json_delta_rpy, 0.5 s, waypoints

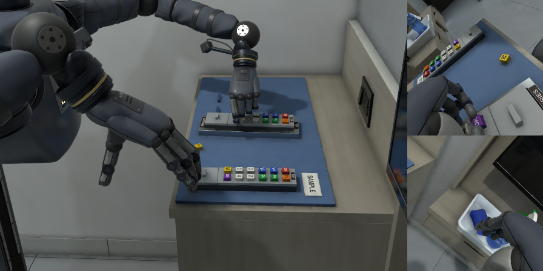R 318 -347 260, 0 0 -100, 100 0 0, 96, tips 15 -12 123, 21 106 124, 4 106 125, -13 107 122, -28 104 102. L 476 262 42, 0 -3 -100, 12 99 -3, 5, tips 18 -32 106, 18 -60 108, 7 -45 63, -10 -43 56, -22 -42 51. Base. Camera 403 -959 643, -1 89 -47, 100 0 -3

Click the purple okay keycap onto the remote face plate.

{"right": {"position": {"x": 0.3, "y": 0.0, "z": 0.0}}, "left": {"position": {"x": -0.7, "y": -0.4, "z": 5.0}, "rotation": {"roll": 0.0, "pitch": 0.1, "yaw": 0.0}, "grip": 0.11, "thumb": {"thumb_x": 0.0, "thumb_y": 3.1, "thumb_z": -0.1}, "index": {"index_x": 0.0, "index_y": -4.2, "index_z": -0.2}, "middle": {"middle_x": 0.0, "middle_y": 2.0, "middle_z": 6.8}, "ring": {"ring_x": 0.1, "ring_y": 2.0, "ring_z": 4.1}, "little": {"little_x": 1.0, "little_y": 3.0, "little_z": 3.0}}}
